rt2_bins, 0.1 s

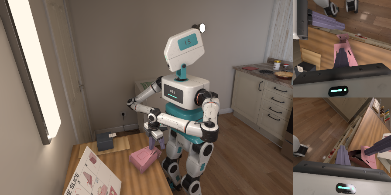R 320 99 53, 26 68 -68, 92 4 39, 0. L 416 103 101, 1 -22 -98, -5 98 -22, 0. Base. Camera 934 922 846, -49 -79 -38, -84 55 -6

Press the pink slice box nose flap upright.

0 128 128 128 128 128 128 255 127 128 123 128 127 128 255 128 128 128
